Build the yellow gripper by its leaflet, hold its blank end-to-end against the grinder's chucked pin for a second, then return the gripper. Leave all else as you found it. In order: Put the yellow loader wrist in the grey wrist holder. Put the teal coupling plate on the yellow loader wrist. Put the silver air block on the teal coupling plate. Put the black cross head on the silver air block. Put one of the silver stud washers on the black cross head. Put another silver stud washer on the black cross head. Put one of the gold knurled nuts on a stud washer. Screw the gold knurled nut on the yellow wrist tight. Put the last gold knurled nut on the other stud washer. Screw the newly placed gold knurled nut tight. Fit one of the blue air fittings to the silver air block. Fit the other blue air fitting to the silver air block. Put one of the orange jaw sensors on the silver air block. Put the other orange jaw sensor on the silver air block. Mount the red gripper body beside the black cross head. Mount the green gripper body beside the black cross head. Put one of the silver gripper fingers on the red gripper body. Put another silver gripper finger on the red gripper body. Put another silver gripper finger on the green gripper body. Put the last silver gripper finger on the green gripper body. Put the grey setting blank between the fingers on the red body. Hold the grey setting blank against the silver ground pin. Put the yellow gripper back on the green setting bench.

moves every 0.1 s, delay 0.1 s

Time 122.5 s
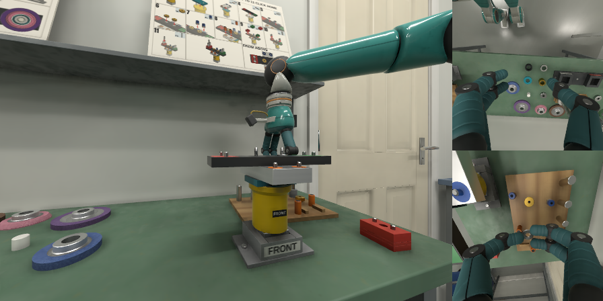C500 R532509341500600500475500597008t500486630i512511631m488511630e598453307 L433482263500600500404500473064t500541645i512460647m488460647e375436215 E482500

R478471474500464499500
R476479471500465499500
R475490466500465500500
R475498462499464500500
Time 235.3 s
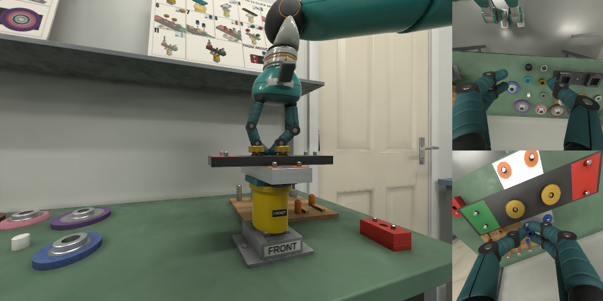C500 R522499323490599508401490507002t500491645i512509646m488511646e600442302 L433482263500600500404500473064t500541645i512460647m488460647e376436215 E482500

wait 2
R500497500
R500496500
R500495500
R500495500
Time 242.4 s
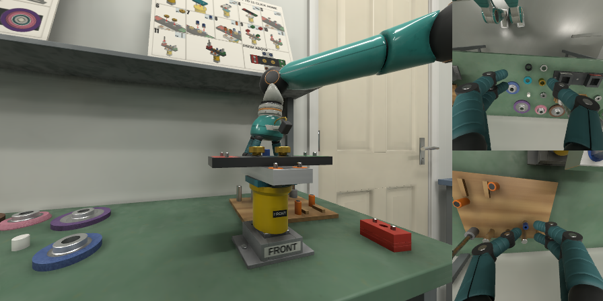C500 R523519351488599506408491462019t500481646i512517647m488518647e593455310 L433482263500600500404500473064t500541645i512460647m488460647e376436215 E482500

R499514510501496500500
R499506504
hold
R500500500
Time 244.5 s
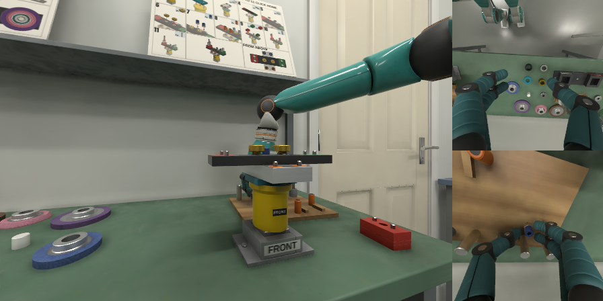C500 R522530355487599506411491456019t500482646i512517647m488518647e591459312 L433482263500600500404500473064t500541645i512460647m488460647e376436216 E482500

Rt500506500i500494500
Rt500506500i500494500m500494500
Rt500506500i500494500m500494500
Rt500502499i500498499m500499499
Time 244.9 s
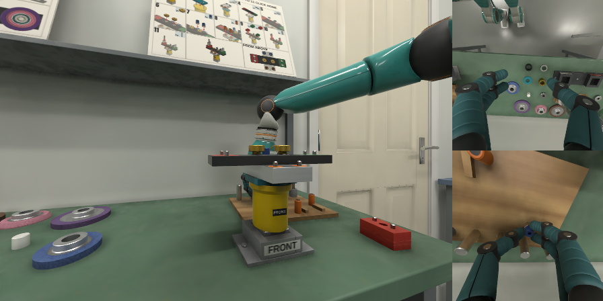C500 R522530355487599506411491456006t500488646i512511647m488512647e591459312 L433482263500600500404500473064t500541645i512460647m488460647e375436216 E482500

Rt500506497i500496498m500496498
Rt500511494i500492496m500492496
Rt500514493i500490495m500489495
hold
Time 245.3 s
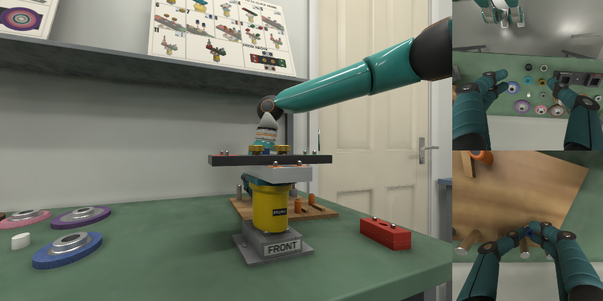C500 R522530355487599506411491456003t500490645i512509646m488511647e591459312 L433482263500600500404500473064t500541645i512460647m488460647e376436216 E482500

R500497500i500490496
R500491500m500490496
R499484497500503500500
R497479493499507500500
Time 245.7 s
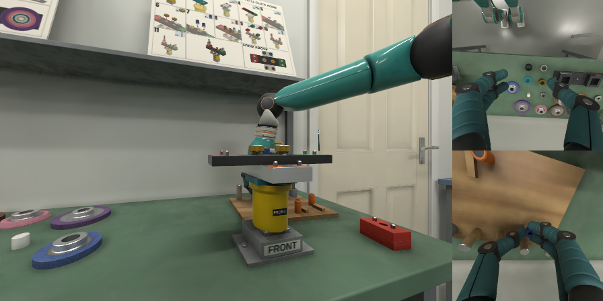C500 R522527355487599506410491457002t500490645i512509646m488510646e592457312 L433482263500600500404500473064t500541645i512460647m488460647e376436216 E482500

R494472485499512500500
R490463476499517500500
R486457469498521500500e499476493
R483454467498523500500
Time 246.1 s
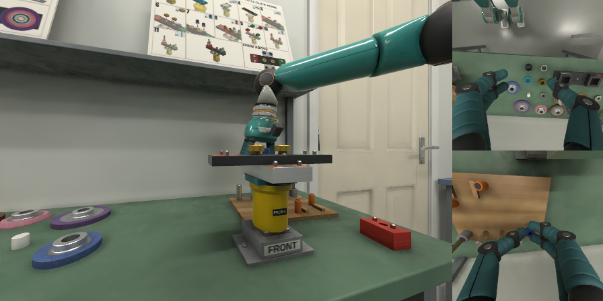C500 R519514347488599507404490476002t500490645i512509646m488510646e592453310 L433482263500600500404500473064t500541645i512460647m488460647e375436216 E482500

R483457466498523501500
R485464466498521501500
R489473468498517501500
R493484469498514500500
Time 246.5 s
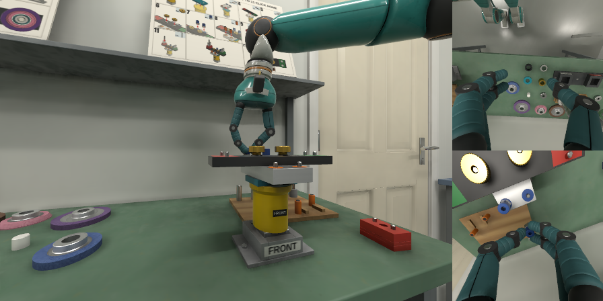C500 R513497333490599509401489507002t500490645i512509646m488510646e590443307 L433482263500600500404500473064t500541645i512460647m488460647e376436216 E482500

R498494474499511500500
R501500480499508501500e504494495
R502502488499505501500
hold
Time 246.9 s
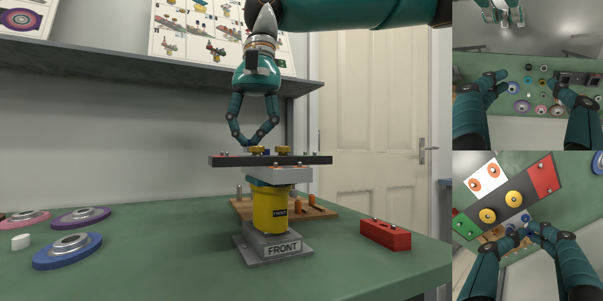C500 R512495322491599509403489523002t500490645i512509646m488510646e591439305 L433482263500600500404500473064t500541645i512460647m488460647e376436215 E482500

hold
hold
R500500500
hold
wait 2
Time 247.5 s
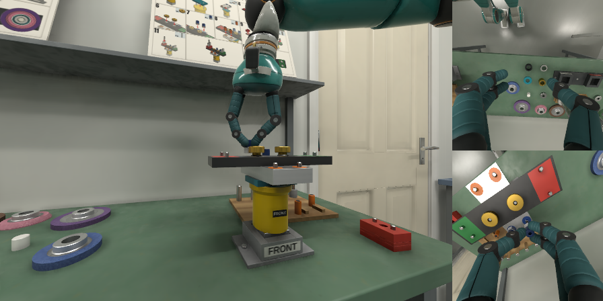C500 R512495322491599509403489523002t500490645i512509646m488510646e591439305 L433482263500600500404500473064t500541645i512460647m488460647e376436215 E482500

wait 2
R500501499
R500502498
R500503498500500499500
R500504498
R500505498
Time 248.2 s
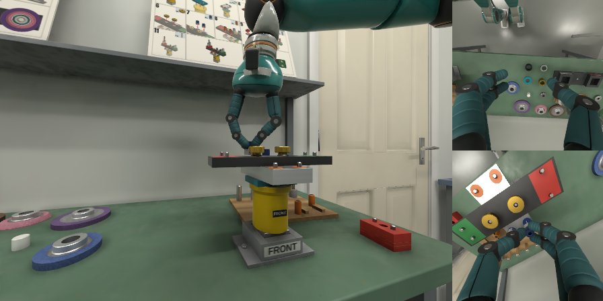C500 R512496321491599509403490523002t500490645i512509646m488510646e591440305 L433482263500600500404500473064t500541645i512460647m488460647e376436215 E482500

R500505498
R500505499
R500505500
R500506500
